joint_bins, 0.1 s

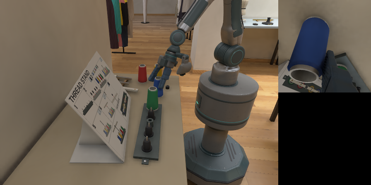R joints -30 7 134 34 17 -44, 407 260 75, 28 34 -90, -69 72 7, 72. Torso joints 22. Base. Camera 378 1143 558, 14 -85 -51, -99 -15 -2

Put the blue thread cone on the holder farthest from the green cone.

128 128 128 125 128 130 91 128 128 128 128
